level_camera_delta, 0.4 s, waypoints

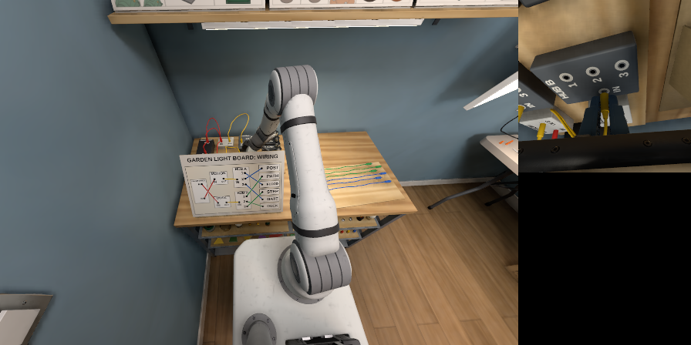R -90 697 614, -54 84 8, -14 0 -99, 10. Base. Camera 772, 0 80 60, 100 0 0

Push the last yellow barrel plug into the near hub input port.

R500516500500500499490 B500500500
